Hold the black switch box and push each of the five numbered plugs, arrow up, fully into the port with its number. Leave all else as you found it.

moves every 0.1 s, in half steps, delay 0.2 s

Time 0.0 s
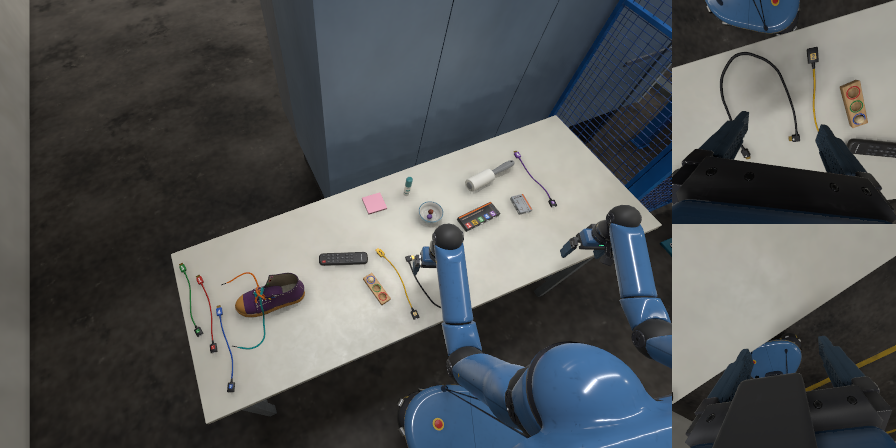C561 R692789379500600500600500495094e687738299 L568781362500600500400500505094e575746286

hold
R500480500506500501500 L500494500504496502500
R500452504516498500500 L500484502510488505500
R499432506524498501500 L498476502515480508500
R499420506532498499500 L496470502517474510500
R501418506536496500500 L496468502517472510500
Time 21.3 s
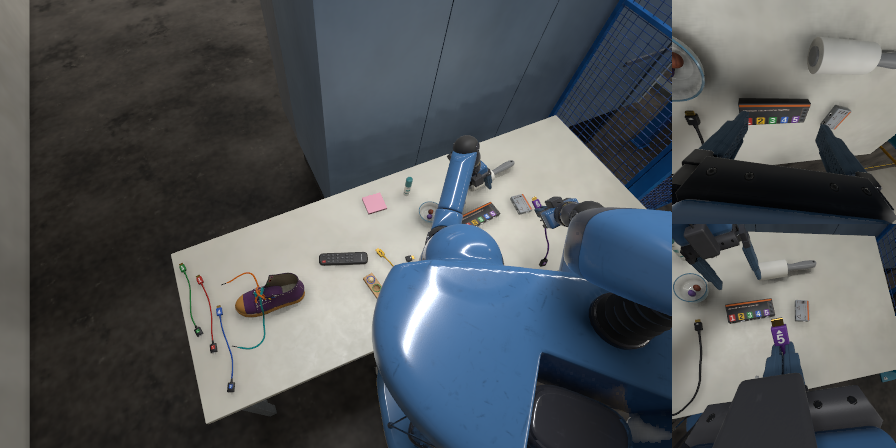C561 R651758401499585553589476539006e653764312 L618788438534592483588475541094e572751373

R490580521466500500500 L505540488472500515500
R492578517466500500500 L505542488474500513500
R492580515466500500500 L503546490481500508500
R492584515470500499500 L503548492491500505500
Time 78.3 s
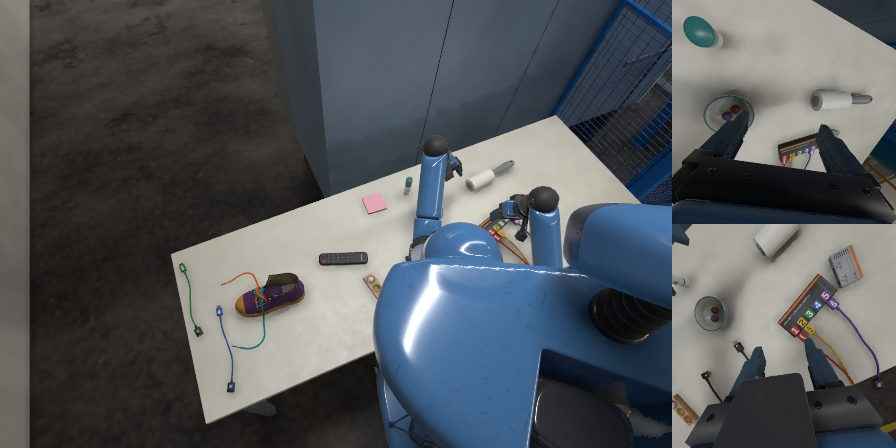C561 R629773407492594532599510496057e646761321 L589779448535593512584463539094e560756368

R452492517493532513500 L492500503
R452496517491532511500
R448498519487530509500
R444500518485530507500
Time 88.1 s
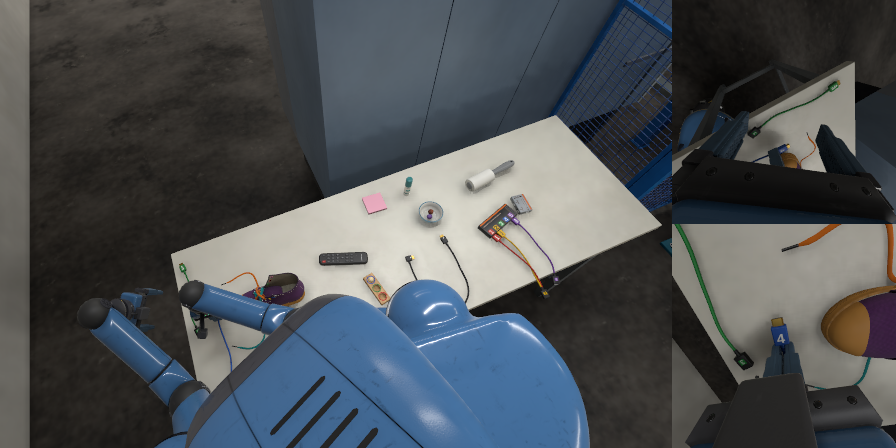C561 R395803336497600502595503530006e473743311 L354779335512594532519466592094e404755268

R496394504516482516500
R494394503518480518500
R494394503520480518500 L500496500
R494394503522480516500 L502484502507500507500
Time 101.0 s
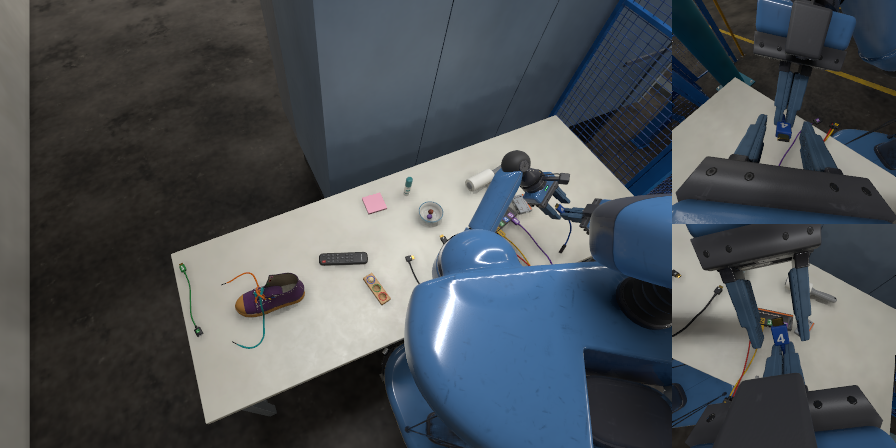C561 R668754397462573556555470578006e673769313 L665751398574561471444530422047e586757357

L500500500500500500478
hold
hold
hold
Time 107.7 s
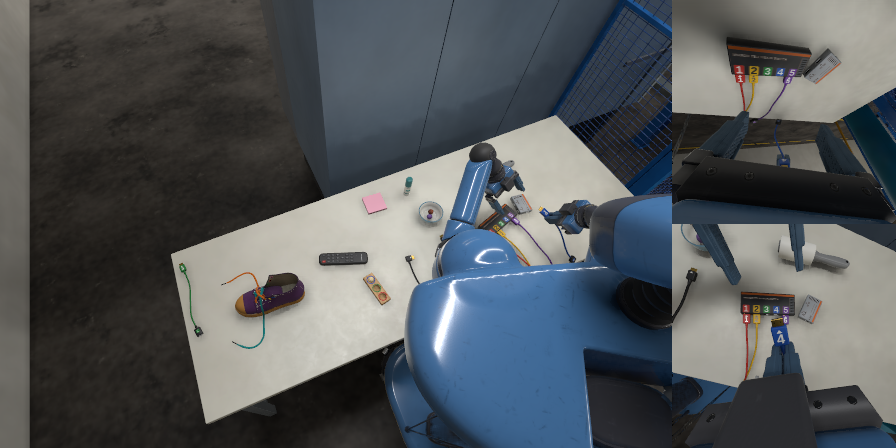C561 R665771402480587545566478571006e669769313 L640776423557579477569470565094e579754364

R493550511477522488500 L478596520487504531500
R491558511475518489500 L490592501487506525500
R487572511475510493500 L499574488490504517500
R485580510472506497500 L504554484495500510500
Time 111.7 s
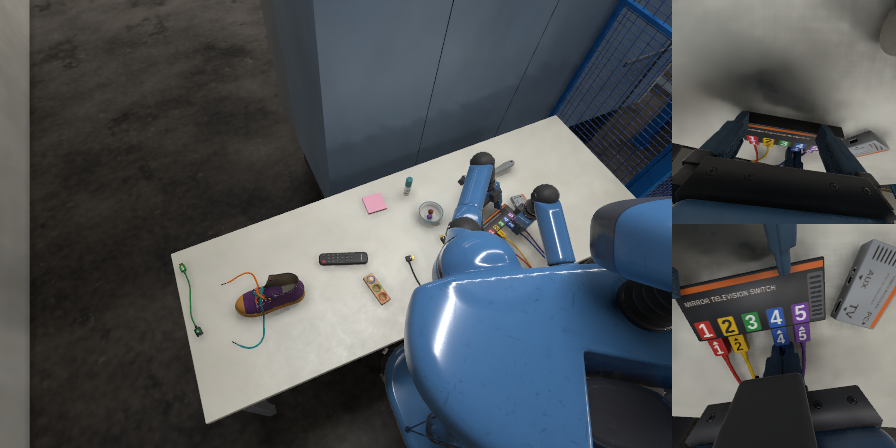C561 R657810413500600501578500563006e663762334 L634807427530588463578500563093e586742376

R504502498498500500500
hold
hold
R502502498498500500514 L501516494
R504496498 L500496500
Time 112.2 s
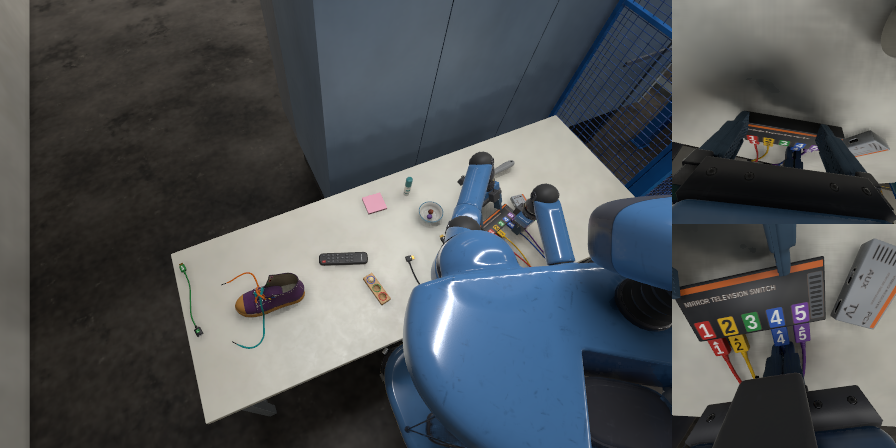C561 R657810413500600500578500563006e663762334 L634807427530588463578500563093e586742377

R504474498506502501500 L502468502504500498500
R504446502514504501540 L502436502509498495500
R506432503518512502536 L500416504517494492500
R510426503520522502500 L495408508526490487500
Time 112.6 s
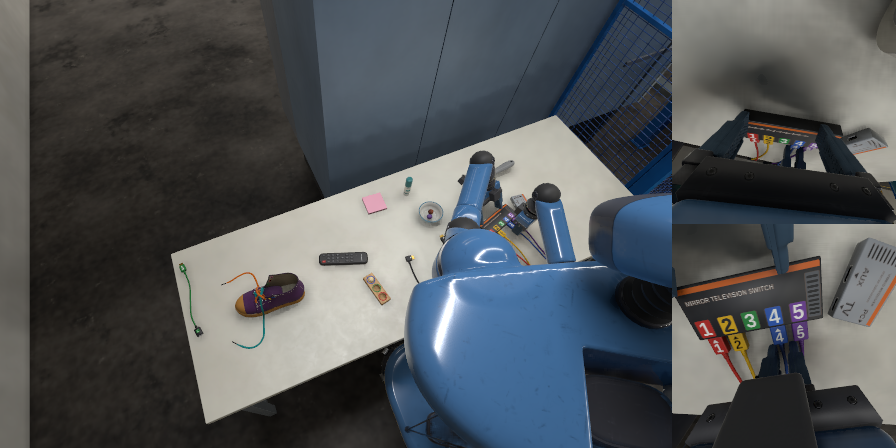C561 R658808413500600502578499562020e663763333 L634804427531588463578499563094e586744375

R517430506520528504500 L490408517530488483500
R527438511518530504500 L481412526530488483500
R539448512516530504500 L463422542526486485500
R549456513514530505500 L444434554519486488500
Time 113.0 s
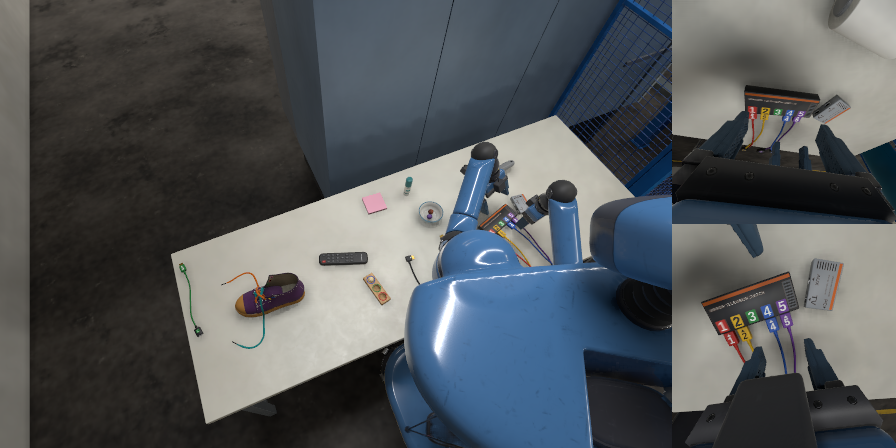C561 R660792414499599517587492549056e664764330 L633785429541590482573481566094e581751368

R555466512512532505500 L440454554509488493500
R559474512508534505500 L445478545498492498500
R563484513503534506500 L467494527
R565490511501534506500 L489498509
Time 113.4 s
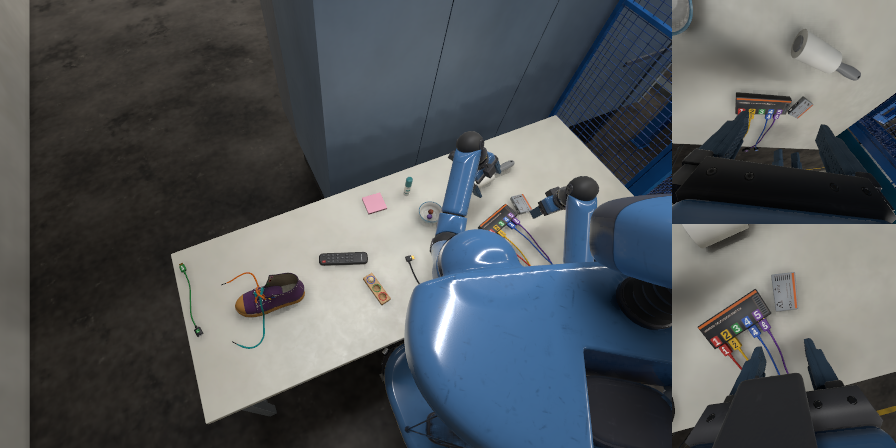C561 R670782416501596528596491526056e667764330 L623770440549587499563465569094e575752370

R565494509501536506500
R563498509499536506500
R561500508497534506500
R561500508497534506500
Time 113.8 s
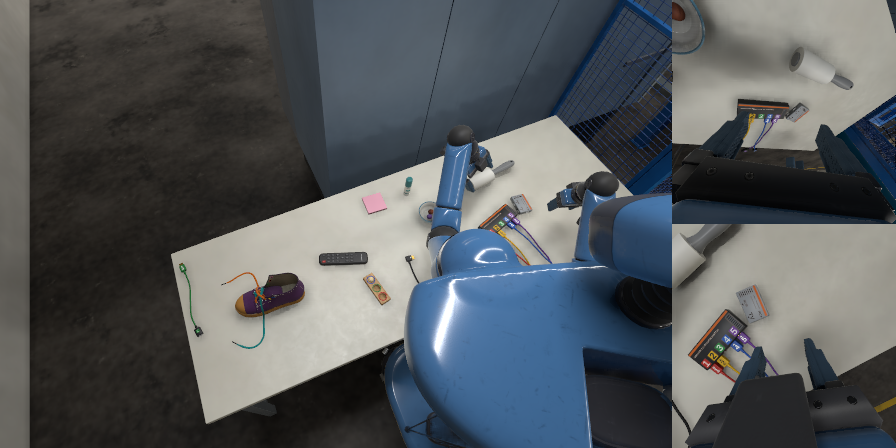C561 R686779419504596528600497496056e673762334 L618770443549587498562466570094e573750372

R563500509495534506500
R565500511495534506500
R565500509495534506500
R568500507495534508500
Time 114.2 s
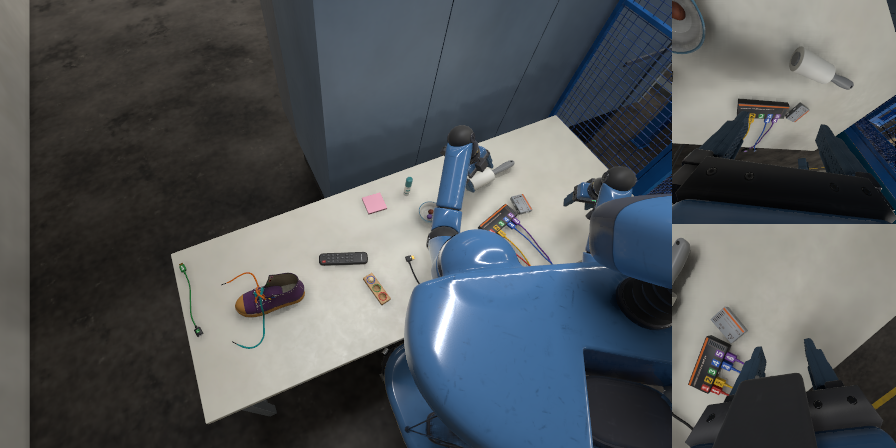C561 R699779421506597525596501473056e677759338 L618770443549587499562466570094e573750372

R570500507493534507500
R571500509489532507500
R573498510485530507500
R572498507483528508500
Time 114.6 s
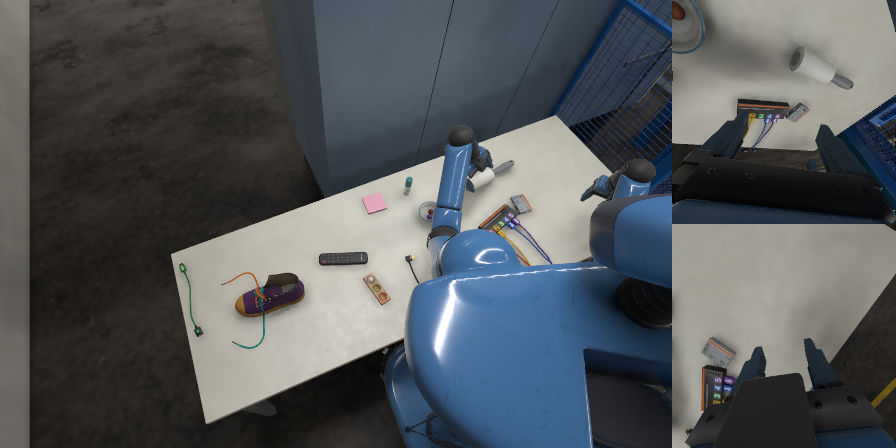C561 R714780423506598519586504449056e684754343 L618770443549587499562466570094e573750372

R556500504483520508500
R538500502483510508500
R518498500489504505500
hold
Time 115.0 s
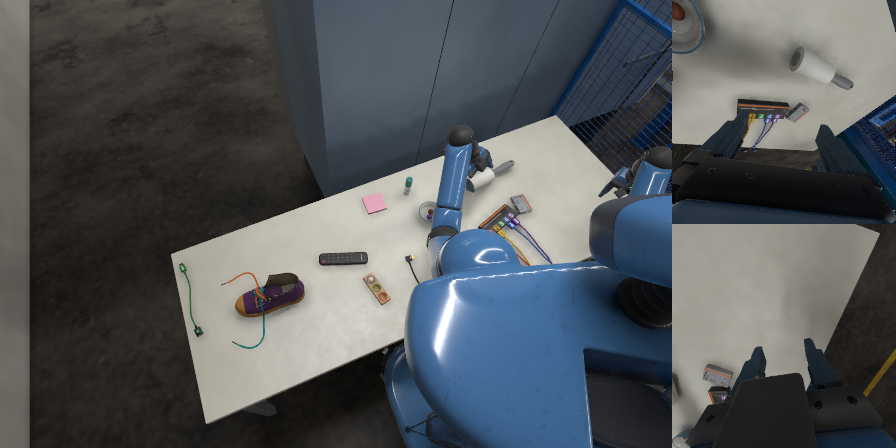C561 R729780425502600505574501432056e694744353 L618770443549587498562466570094e573750372

R498500498500500500500
hold
hold
B499504505
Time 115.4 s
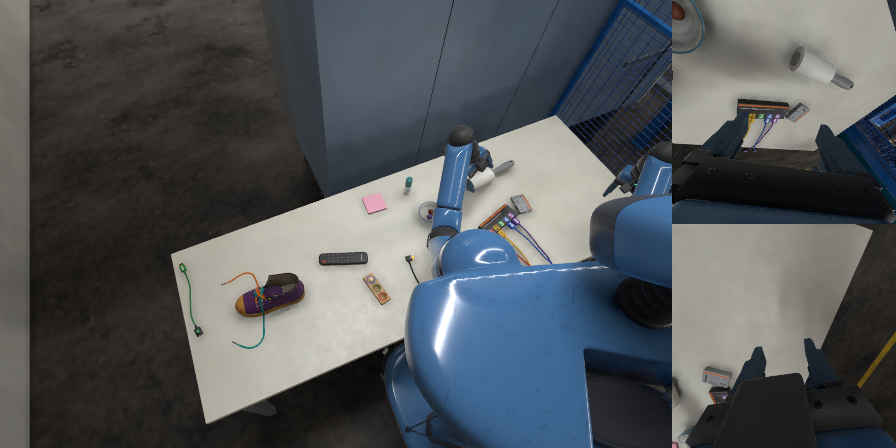C561 R731780425500600500572500431056e697740355 L618770443549587498563466570094e573750372

B497511515
B494520526
B491529536
B489537546
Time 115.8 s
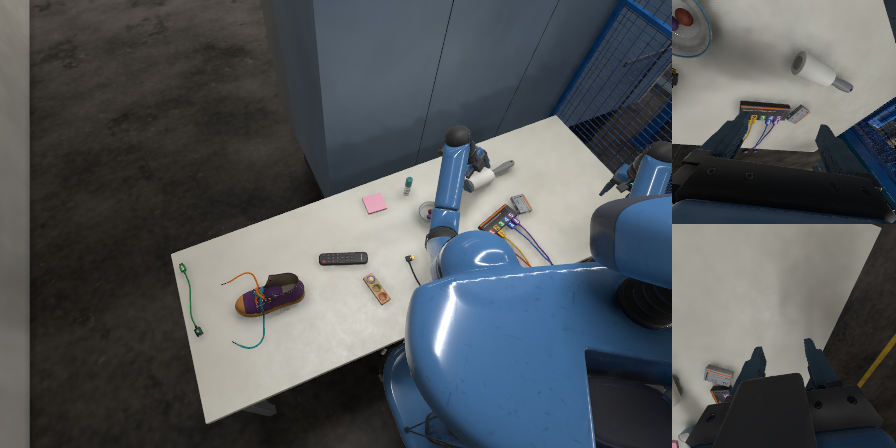C561 R727780427499600500574500432056e693740357 L614770443549587499561466571094e569750371

R490492499 B487542555
B485547561
B483550566
L500498496500500500500 B482552569
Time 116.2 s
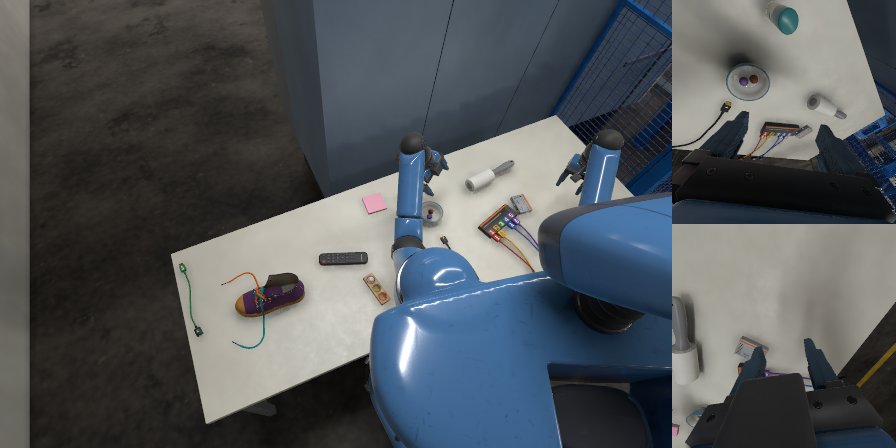C561 R689780440500600500582500443056e666740366 L575770440549587506551466579094e542750363

B482553570
B482553569
B483551567
B484548563
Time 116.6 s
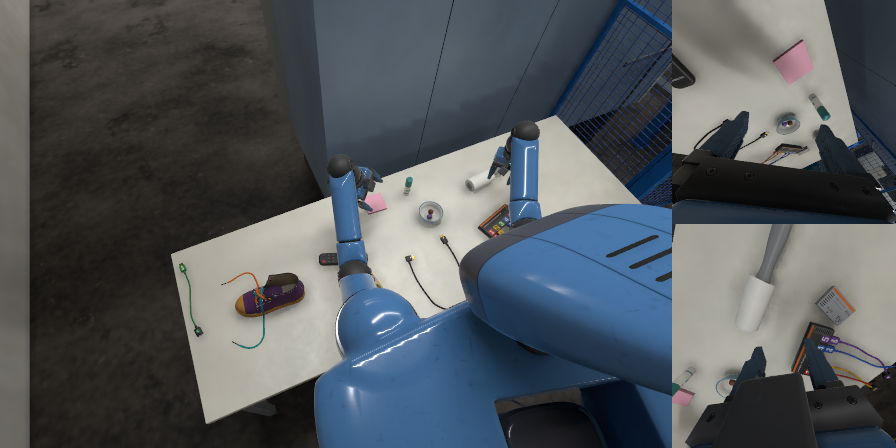C561 R631780449500600500592500462056e624740372 L519770426546587516533466588094e503750343

B486543556
B489537548
B491529539
B494521529
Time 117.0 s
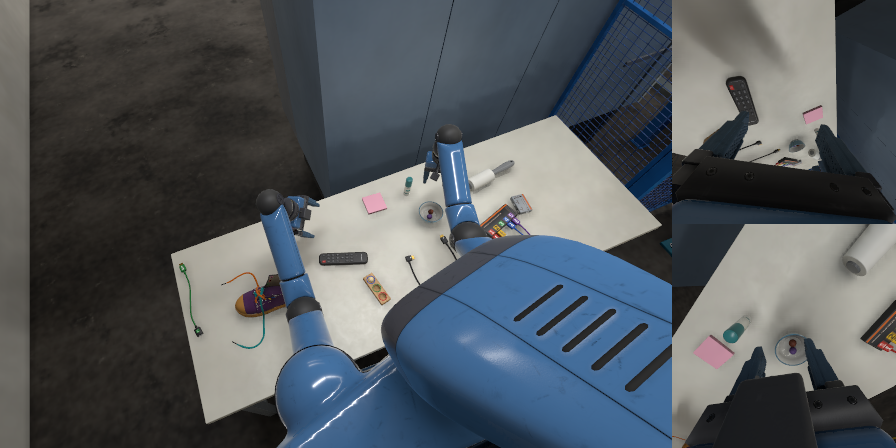C561 R576779446501600500598499480056e585740369 L471770402543587525515466593094e471750318

B497513518
B499506508
B503508510
B508519524
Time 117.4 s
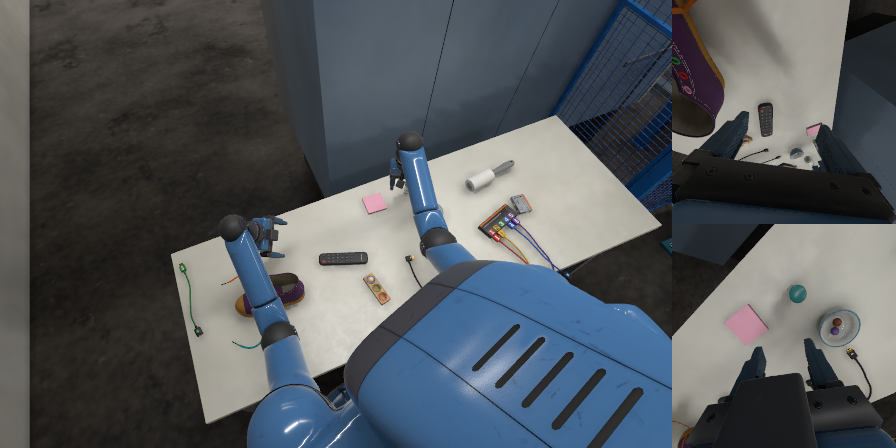C561 R550779441501600500599499489056e566740366 L450770387540587529506466594094e458750304

B512531539
L480504496 B515541552
B517549562
B518553566
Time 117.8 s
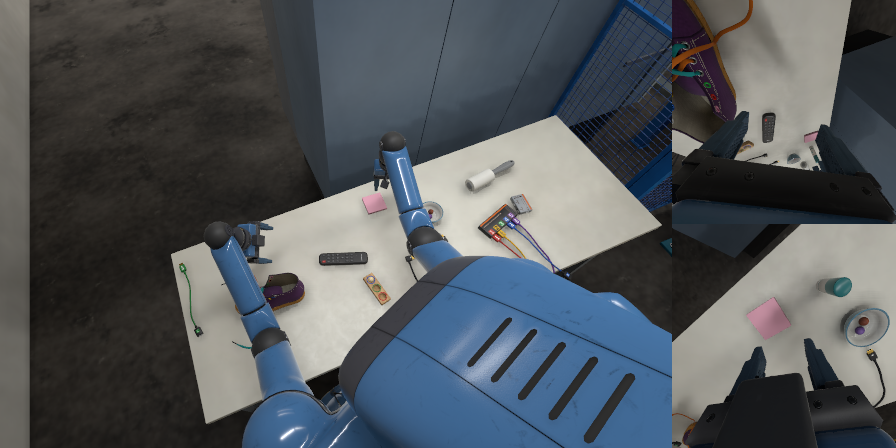C561 R532780442499600500600501496056e550740366 L436769381537588531500466594094e447750297

B518552566
B517548562
B514541553
B511531541
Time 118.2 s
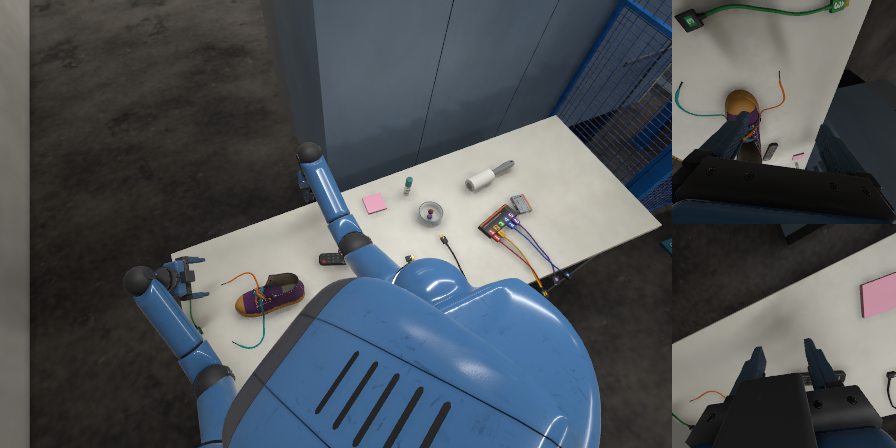C561 R468780432501600500599499516056e504740362 L386770353531587538481466592094e417750274

B508520527
B504508512
hold
B500500501
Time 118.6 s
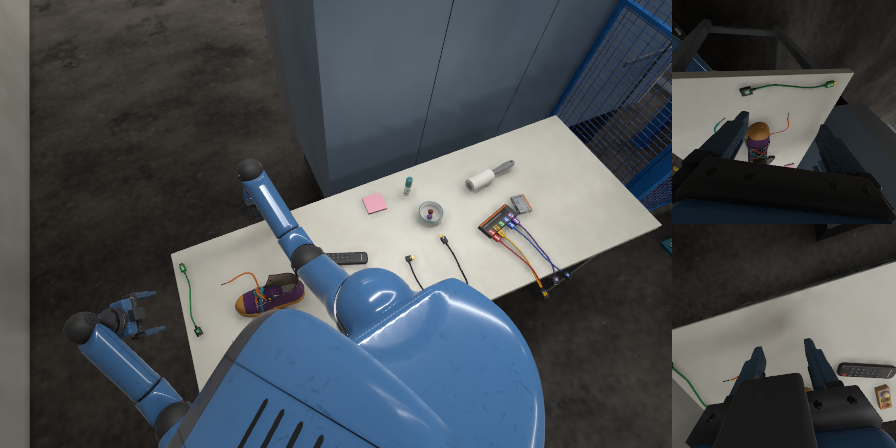C561 R431779418501600500596499529056e476740355 L360770329526587542469466589094e400750256

B501502503
B501503504
B502505505
B502506506
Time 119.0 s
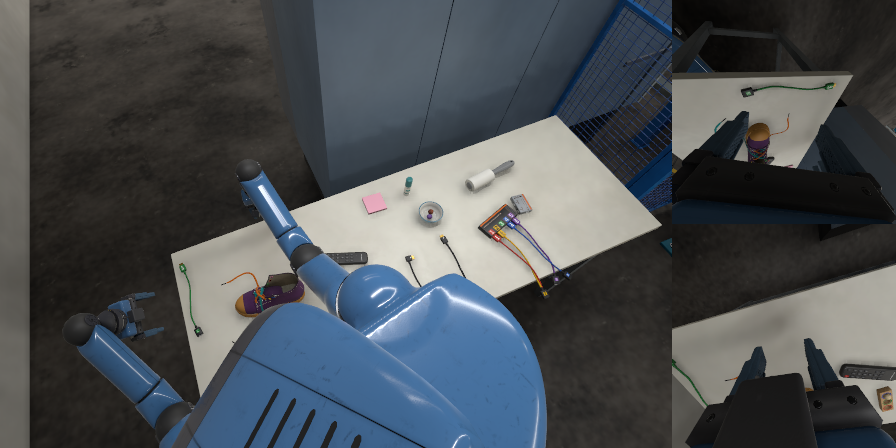C561 R431780419500600500595500530056e474740354 L361769329525587542469466589094e400750255

B502506506
B502505507
B503506508
B503507509
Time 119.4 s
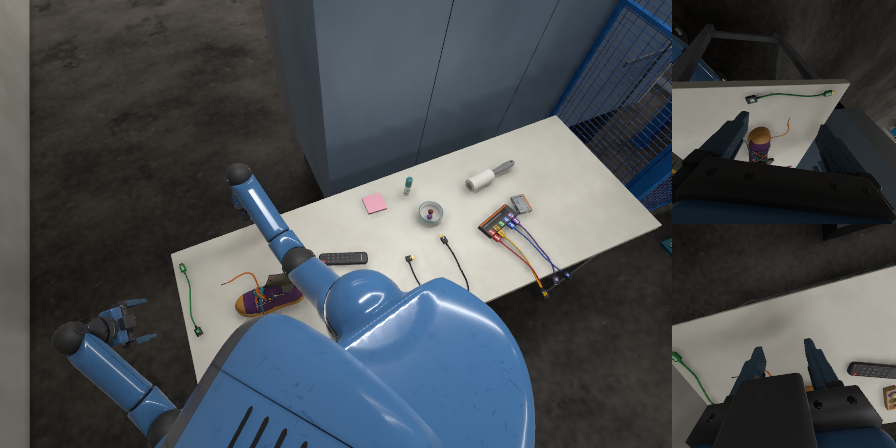C561 R424780415500600500595500532056e470740353 L355770325525587543467466588094e397750252

B503508510
B503508511
B504509512
B504509512
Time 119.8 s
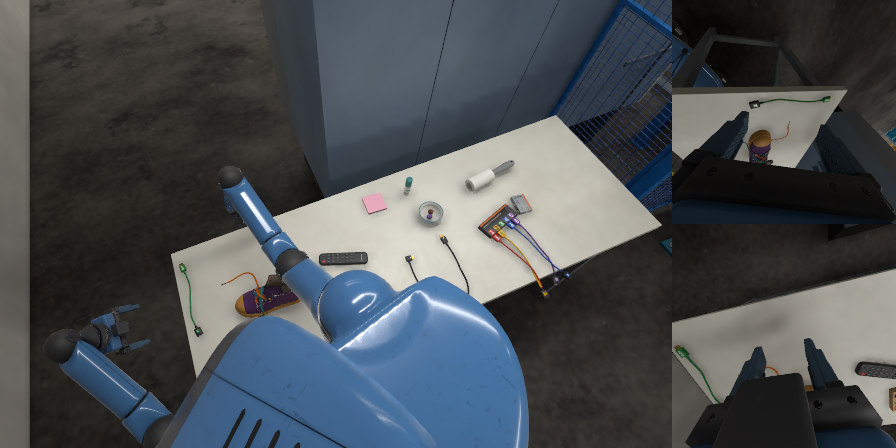C561 R417780413500600500594500534056e464740351 L351770320523587543465466587094e394750248

B504509512
B504509512
B504510513
B504510513
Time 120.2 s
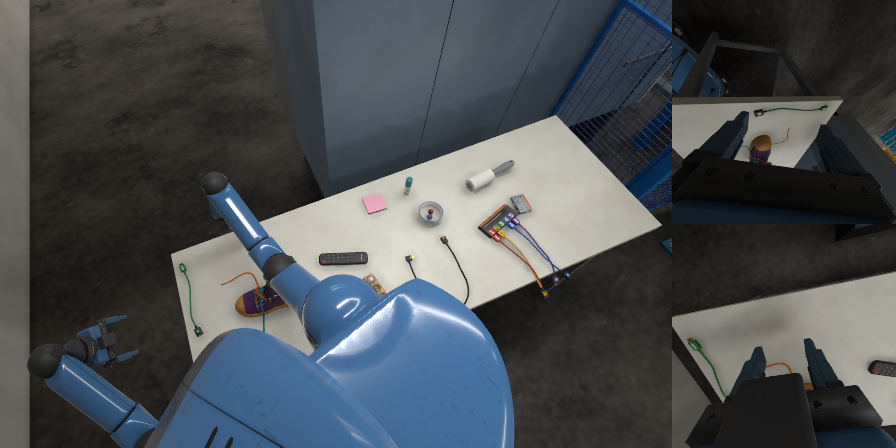C561 R406780407500600500592500538056e454740347 L343770311521587544461466586094e389750241

B504510513
B504510513
B503510512
B503509512
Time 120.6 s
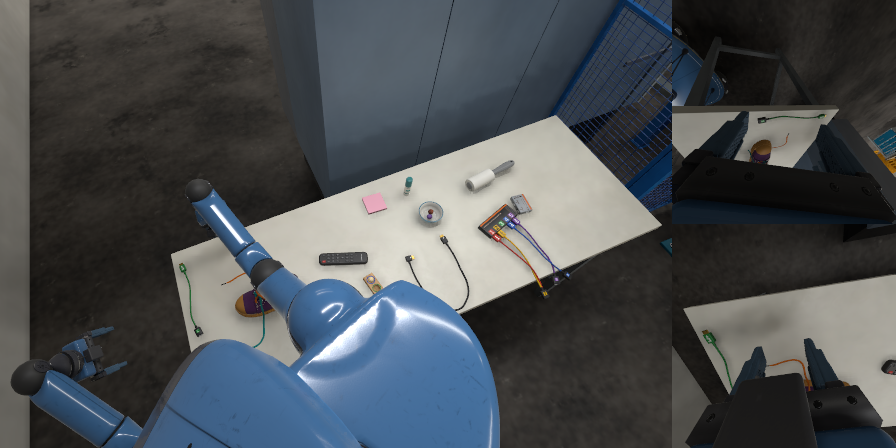C561 R396780402500600500591500541056e448740344 L337770304520587545458466584094e386750236

B504508512
B504508511
B503509510
B503508510
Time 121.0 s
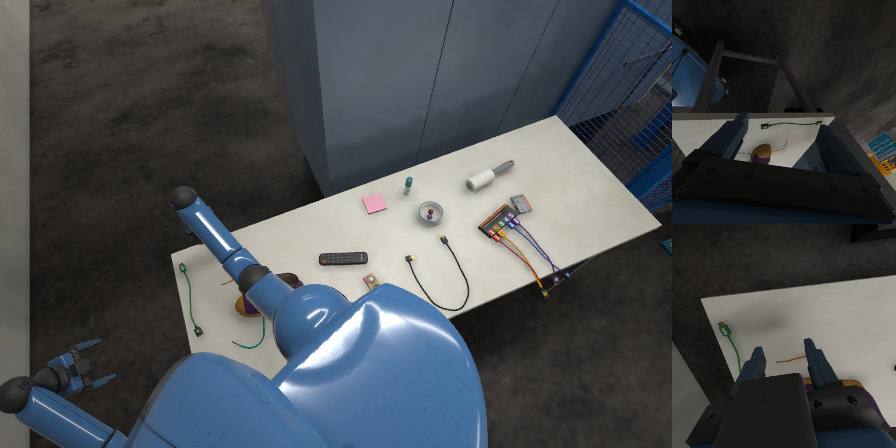C561 R387780396500600500589500545056e441740340 L331770296518587546455466583094e383750230

B503507510
B503506509
B502506507
B502505506
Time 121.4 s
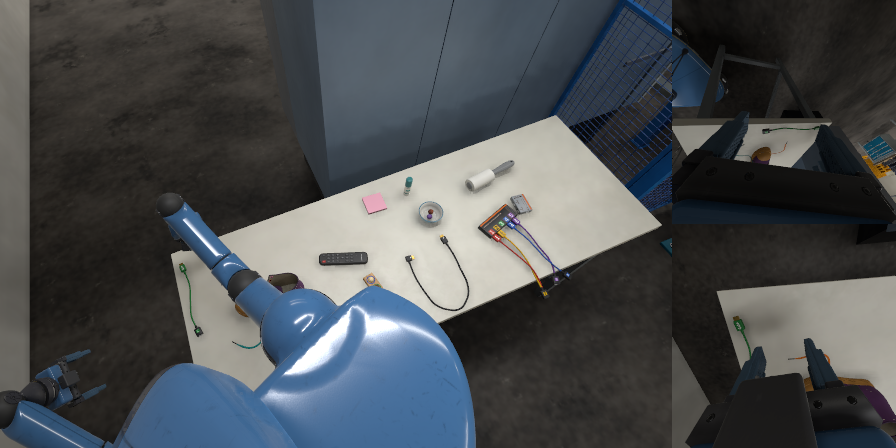C561 R379780390500600500588500547056e434740336 L326770289517587546452466581094e380750224

B502504506
B502503505
B501503504
hold
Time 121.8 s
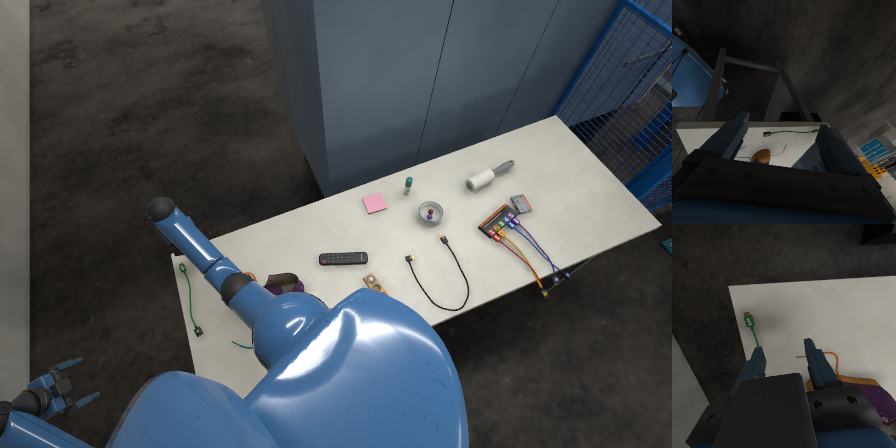C561 R373780387500600500587500549056e430740334 L323770284516587547451466580094e378750221

B500501501
hold
hold
hold
